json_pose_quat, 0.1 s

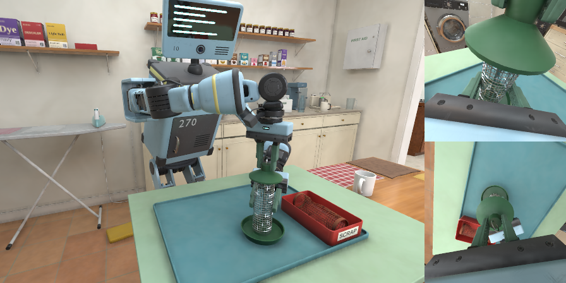R 633 -117 221, -1 0 -100, -94 -33 1, 27. L 635 -122 99, 45 -80 -41, -87 -49 0, 54. Base. Camera 1006 -586 439, -77 58 -25, 60 80 0
{"right": {"position": [0.633, -0.117, 0.221], "rotation": [0.002, 0.816, -0.578, -0.004], "gripper": 0.027}, "left": {"position": [0.635, -0.122, 0.099], "rotation": [0.276, 0.725, -0.423, 0.468], "gripper": 0.054}, "base": [0.000, 0.000, 0.000]}

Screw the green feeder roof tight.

{"right": {"position": [0.635, -0.118, 0.220], "rotation": [0.005, 0.713, -0.702, -0.001], "gripper": 0.000}, "left": {"position": [0.634, -0.121, 0.094], "rotation": [0.272, 0.726, -0.425, 0.467], "gripper": 0.045}}
